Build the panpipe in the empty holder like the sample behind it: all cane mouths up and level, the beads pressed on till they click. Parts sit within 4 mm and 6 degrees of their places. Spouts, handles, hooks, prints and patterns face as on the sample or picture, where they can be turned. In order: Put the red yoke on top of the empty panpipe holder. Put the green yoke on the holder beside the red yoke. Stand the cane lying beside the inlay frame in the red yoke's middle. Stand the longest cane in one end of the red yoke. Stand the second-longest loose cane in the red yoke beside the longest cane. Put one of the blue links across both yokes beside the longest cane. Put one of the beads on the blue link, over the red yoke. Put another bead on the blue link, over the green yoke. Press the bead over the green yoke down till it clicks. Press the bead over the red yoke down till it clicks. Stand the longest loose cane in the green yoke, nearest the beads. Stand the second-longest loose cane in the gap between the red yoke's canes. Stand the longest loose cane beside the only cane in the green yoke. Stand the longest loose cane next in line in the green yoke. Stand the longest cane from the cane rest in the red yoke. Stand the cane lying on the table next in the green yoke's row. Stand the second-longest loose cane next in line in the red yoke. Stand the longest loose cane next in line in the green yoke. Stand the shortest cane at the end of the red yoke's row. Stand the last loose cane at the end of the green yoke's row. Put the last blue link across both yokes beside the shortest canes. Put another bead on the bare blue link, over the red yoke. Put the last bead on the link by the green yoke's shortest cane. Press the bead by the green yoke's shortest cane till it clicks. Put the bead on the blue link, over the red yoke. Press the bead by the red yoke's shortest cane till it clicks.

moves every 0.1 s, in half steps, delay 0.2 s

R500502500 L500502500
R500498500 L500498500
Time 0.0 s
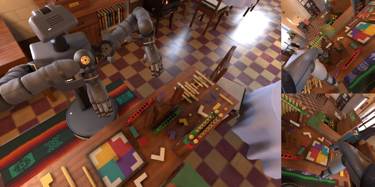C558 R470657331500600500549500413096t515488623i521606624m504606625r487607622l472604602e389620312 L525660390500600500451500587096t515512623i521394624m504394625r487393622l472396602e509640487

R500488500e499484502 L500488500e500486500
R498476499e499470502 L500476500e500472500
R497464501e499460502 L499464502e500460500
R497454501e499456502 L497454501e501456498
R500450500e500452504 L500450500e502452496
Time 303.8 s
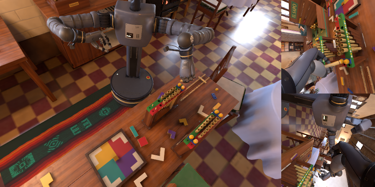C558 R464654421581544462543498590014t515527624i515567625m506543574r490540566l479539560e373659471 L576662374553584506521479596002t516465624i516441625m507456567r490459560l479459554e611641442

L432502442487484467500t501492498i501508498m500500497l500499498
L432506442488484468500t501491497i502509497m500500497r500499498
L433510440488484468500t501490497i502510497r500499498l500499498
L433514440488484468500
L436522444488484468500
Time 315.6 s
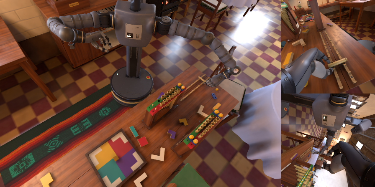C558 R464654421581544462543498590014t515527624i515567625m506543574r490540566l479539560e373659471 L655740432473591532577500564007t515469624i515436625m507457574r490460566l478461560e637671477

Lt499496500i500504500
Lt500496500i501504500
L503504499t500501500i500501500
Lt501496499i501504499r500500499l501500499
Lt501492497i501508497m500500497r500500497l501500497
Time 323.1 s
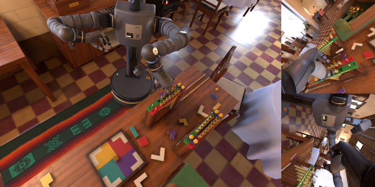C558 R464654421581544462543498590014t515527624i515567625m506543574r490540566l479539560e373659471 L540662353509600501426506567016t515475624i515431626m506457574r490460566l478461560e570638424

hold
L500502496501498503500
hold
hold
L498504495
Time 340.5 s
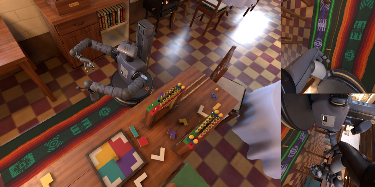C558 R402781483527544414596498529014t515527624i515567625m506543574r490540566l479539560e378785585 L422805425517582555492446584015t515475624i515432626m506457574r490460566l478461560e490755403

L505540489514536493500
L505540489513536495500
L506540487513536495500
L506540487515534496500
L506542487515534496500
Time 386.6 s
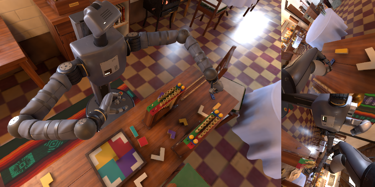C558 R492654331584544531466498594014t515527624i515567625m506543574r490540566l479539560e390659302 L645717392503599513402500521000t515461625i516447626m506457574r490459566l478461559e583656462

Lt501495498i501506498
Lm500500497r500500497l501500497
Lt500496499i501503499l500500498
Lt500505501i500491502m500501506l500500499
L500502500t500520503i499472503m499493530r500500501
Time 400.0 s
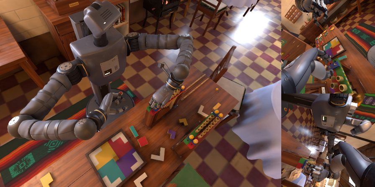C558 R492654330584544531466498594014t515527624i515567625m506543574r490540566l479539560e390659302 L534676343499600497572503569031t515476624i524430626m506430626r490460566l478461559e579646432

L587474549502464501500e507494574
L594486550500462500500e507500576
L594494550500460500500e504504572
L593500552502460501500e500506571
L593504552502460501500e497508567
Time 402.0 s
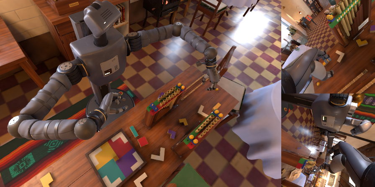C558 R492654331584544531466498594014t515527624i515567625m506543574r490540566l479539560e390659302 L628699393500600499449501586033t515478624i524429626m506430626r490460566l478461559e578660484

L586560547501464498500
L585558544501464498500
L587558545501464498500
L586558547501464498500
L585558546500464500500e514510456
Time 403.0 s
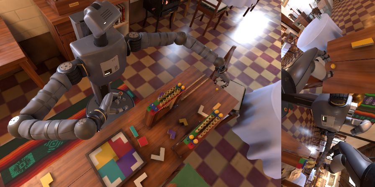C558 R492655330584544531467498594014t515527624i515567625m506543574r490540566l479539560e390659302 L672728416500600500408500538033t515478624i524429626m506429626r490460566l478461559e583666469

hold
hold
L500500500
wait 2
L501508498
L500516496
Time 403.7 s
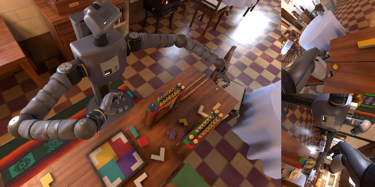C558 R492654330584544531466498594014t515527624i515567625m506543574r490540566l479539560e390659302 L675730417500600500406500535033t515478624i524429626m506429626r490460566l478461559e584668464

L500532496499498502500
L500542496t500496500i500505500m500505500
L500544496t500495500i500506500m500506500
L499538497t500495500i500506500m500506500
L500526500t500496500i500506500m500506500
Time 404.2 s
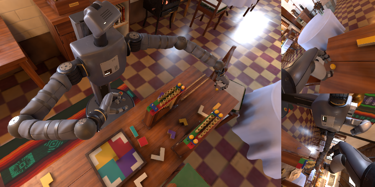C558 R492655330584544531466498594014t515527624i515567625m506543574r490540566l479539560e390659302 L675736417500600500406500534028t515476624i524432626m506432626r490460566l478461559e584671462

L500514500t500496500i500506500m500506500
Lt500496500i500506499m500506499
Lt500496500i500507499m500506499
Lt500499500i499502500m500501500
Lt501494498i499502499m500502499
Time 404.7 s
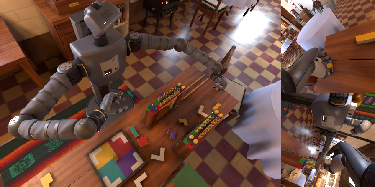C558 R492654330584544531466498594014t515527624i515567625m506543574r490540566l479539560e390659302 L675741416500600500406500534015t515471625i524441626m506441625r490460566l478461559e584674460

L500504500t501489497i499504498m500503498r500500497l501499498
Lt501488497i499505498m500505498
Lt501489497i499506498r500500497l501499497
Lt501489497i499507498m499505498r500500497
L500502500l500500498
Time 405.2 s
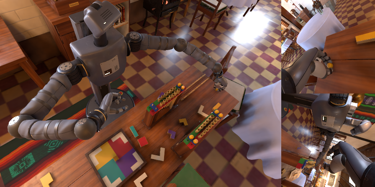C558 R492654330584544531466498594014t515527624i515567625m506543574r490540566l479539560e390659302 L675741416500600500406500534012t515469624i524441625m507442625r490460563l479460557e584674460

L500496500r500500497l500500498
L500486500
L496470498500502500500r500499497l500499498
L487458494500504500500
L472448485500510500500
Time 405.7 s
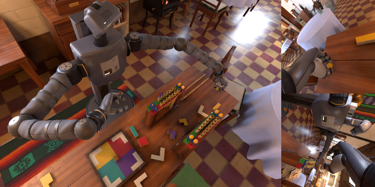C558 R492655330584544531466498594014t515527624i515567625m506543574r490540566l479539560e390659302 L675739416500600500406500534012t515469624i525441625m506442625r490460559l479460554e584673461

L453444474500516500500r500499498l500499498e491460547
L435442463500522500500e489460552
L421444457500526500500
L415446454500526500500r500498499
L414444453499528502500
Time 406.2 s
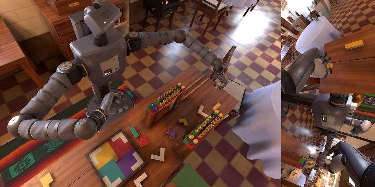C558 R492654331584544531466498594014t515527624i515567625m506543574r490540566l479539560e390659302 L663724410500600500412500547012t515469624i525441625m506442625r490458556l478458551e582664471

L414444453501528503500
L415444451501528503500
L416444452499528502500e495484511
L416444452500528500500e494478508
L415446451500528500500
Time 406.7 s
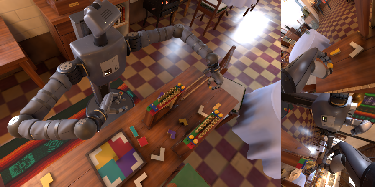C558 R492654331584544531466498594014t515527624i515567625m506543574r490540566l479539560e390659302 L641709398500600500426500567012t515469624i525441625m506442625r490457556l478458551e579661481

L415444451499528502500
L416444452499528502500
L416444452502528501500
L415446451502528501500
L415446451499528502500
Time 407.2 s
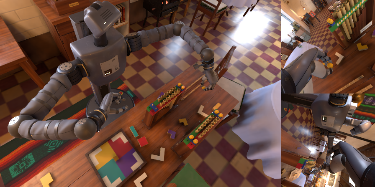C558 R492654331584544531466498594014t515527624i515567625m506543574r490540566l479539560e390659302 L618693385501600500445500584012t515469624i525441625m506442625r490457556l478458551e579657482

L416444452499528502500e504470473
L415444454499528502500e503462466
L415448454500528500500
L413452451500528500500
L411460450499528502500
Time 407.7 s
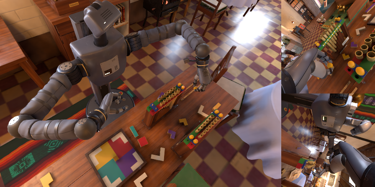C558 R492654331584544531466498594014t515527624i515567625m506543574r490540566l479539560e390659302 L595678373500600500469500595012t515469624i525441625m506442625r490457556l478458551e580650475

L409472449499530502500
L405484447500532500500e500472447
L404492446500532500500e498472442
L402498445500530500500e496474438
L402502445499532502500e495482434
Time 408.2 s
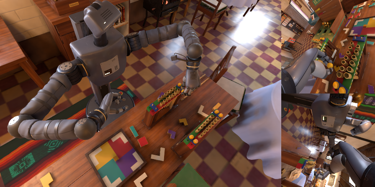C558 R492654331584544531466498594014t515527624i515567625m506543574r490540566l479539560e390659302 L571670360501600500496500600012t515469624i525441625m506442625r490457556l478458551e580643462

L404510446499532502500e494488431
L407520448499530502500e493492430
L416528452500528500500
L428536460500524500500
L449532472499516502500
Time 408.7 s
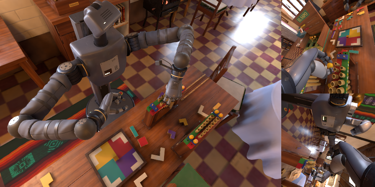C558 R492655330584544531466498594014t515527624i515567625m506543574r490540566l479539560e390659302 L545672346500600500524500597012t515469624i525441625m506442625r490457556l478458551e579638444

L470526484499510502500
L487514494
hold
hold
hold
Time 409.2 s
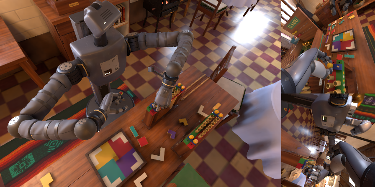C558 R492654330584544531466498594014t515527624i515567625m506543574r490540566l479539560e390659302 L535678340500600500535500594012t515469624i525441625m506442625r490457556l478458551e577640434

L501502498498500499500
hold
L501504498
L501504498498500499500
L501504498
Lt501489497i498508498m500504499
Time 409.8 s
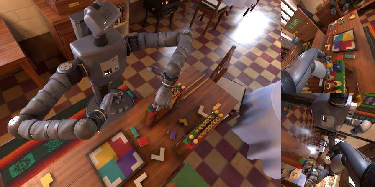C558 R492654330584544531466498594014t515527624i515567625m506543574r490540566l479539560e390659302 L535678340500600500535500594012t515469624i525441625m506442625r490457556l478458551e578640434

hold
hold
L502504501
L499506502499500502500
L499510502497500501500
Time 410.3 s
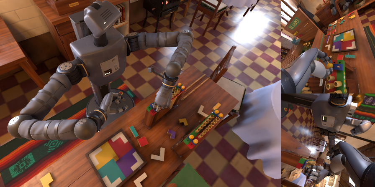C558 R492655330584544531466498594014t515527624i515567625m506543574r490540566l479539560e390659302 L535678340501600499535501594012t514469624i524442626m506442626r490457556l478458551e578641434

L499512502
L500512500
L500510500
hold
hold
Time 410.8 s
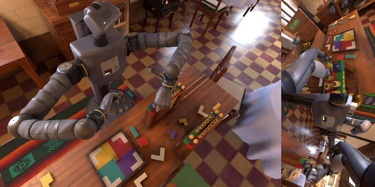C558 R492654330584544531466498594014t515527624i515567625m506543574r490540566l479539560e390659302 L535680340500600498535502594012t514469624i524442626m506442626r490457556l478458551e578642435

hold
Lt501494499i499504499m500502499
L500504500t501500500i500501500m500501500
Lt500501500i500499500m500498500
Lt500502500i500497500m500497500
Lt500503500i500496500m500496500
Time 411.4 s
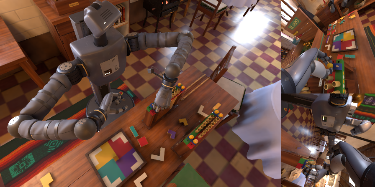C558 R492654330584544531466498594014t515527624i515567625m506543574r490540566l479539560e390659302 L535681340500600498535502594013t515470624i524441626m506442626r490457556l478458551e578642435

L499498502t500505500i500492500m500492500r500501502l500501501
L499488502t500503500r500504504l501502505
L500478500t500499500i499497500r500501505l500501503e495482502
L500476500t500498500i499500499m500499500r500501503l501502503
L500480500r499499504l501502503
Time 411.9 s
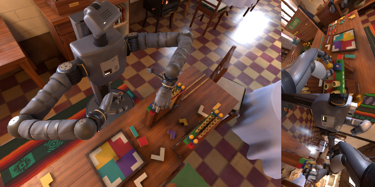C558 R492655330584544531466498594014t515527624i515567625m506543574r490540566l479539560e390659302 L535680340500600498535502594026t515475624i524433626m506434626r490459558l478459553e578642435

hold
Lr500499503l500500502
L500502500r500500502l500500502
hold
Lr500501501l500500501
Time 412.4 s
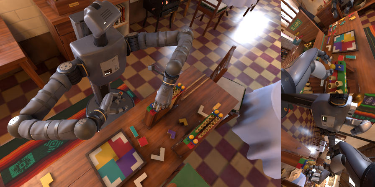C558 R492655330584544531466498594014t515527624i515567625m506543574r490540566l479539560e390659302 L535675340500600498535502594025t515473625i524433625m506433626r490459564l479461558e577639435

Rt500496501i500505501m500500504 Lr500501501
Rt500485503i501517503m499503521
Rt500472501i504529501m498523542
Rt501468498i508530498m499555544
Rt501476496i506520496m501553526
Ri504510498m502538507
Rt500496499m501516500
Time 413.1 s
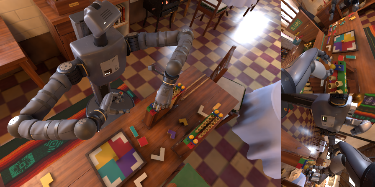C558 R492654330584544531466498594067t515500626i519596627m504567618r490540566l479539560e390659302 L535675340500600498535502594025t515473625i524433625m506433626r490460566l478462559e577639435

Rt500499500
hold
hold
R496506494502504501500t500504501i501498501m500497500 L503496508
R489512486505508503500m500498500 L508488517
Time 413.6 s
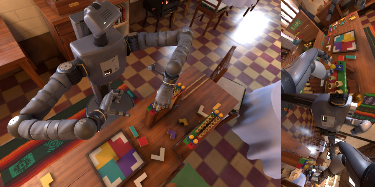C558 R492654330584544531466498594096t515488623i523605625m506606625r490540566l479539560e390659302 L535675340500600498535502594025t515473625i524433625m506433626r490460566l478462559e577639435

R480520473508516506500t500502501i500497501m500498500 L514478537
R471528462512524508500t500508501i500490500m500490500 L521472558
R466534454515530509500t500513500i500489500m500488500 L533468581
R464536450516532512500t500511500i500491499m500489500 L539470596e507506594
R463536447516532512500i500490500m500488500 L541472601e503510598
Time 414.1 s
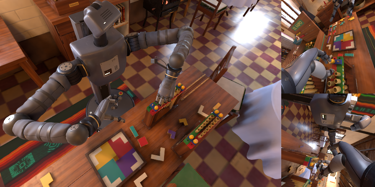C558 R487659323586546522480489597087t515494625i524595626m506598626r490540566l479539560e383661305 L539670349500600497535502594025t515473624i524433625m506433626r490460566l478462559e579640442

R463538447516532512500t500505499i500489500m500488500 L541472601e497516596
R463538447518532513500t500511500i500489500m500488500 L541474601e493520591
R464538446518534513500t500511500i500489500m500488500 L541474601
R464536446516534512500t500510500i500489500m500489500 L543472602
R464538446516532512500t500510500i500494500m500495500 L543474602
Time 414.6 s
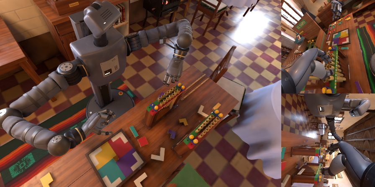C558 R477669309584553505512473596053t515511625i524579626m506579626r490540566l479539560e368665313 L550662376500600497535503594025t515473625i524433625m506433626r490460566l478462559e580644468

R464538446516532512500t500501500 L539476596
R464538446516532512500t500506499i500495499m500495499r500500499l500500499 L535478582502500501500
R464536446516534512500t500504500i500499500m501498500r499500500l501500500 L525484560
R464536446517534510500t500506499i500497499m500498499r500500499 L515492538
R464538444517532510500t500502500i500502500m500501500r500500501 L508498517
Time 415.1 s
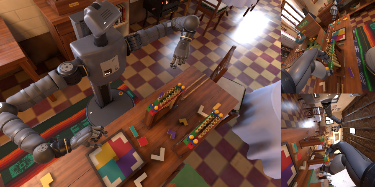C558 R467679294577563490542461582033t515521624i524569625m506569625r490540566l479539559e359667320 L561655400500600497535503594025t515473625i524433625m506433626r490460566l478462559e575652487

R464538444516532512500i500501500m500501500
R466538445516534512500
R466536445516534512500 L500502500
R466536445516532512500
R464536444516532512500
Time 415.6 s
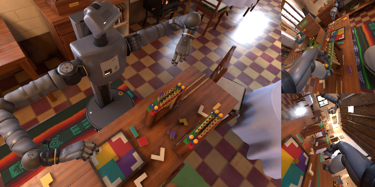C558 R457688278565572478568455558031t515524624i524569625m506569625r490540567l479539560e354667326 L562654403500600498535502594025t515473624i524433625m506433626r490460566l478462559e574653490

R464538444516534512500
R464538444516534512500
R466536445516532512500
R466536445516532512500
R467538443516534512500
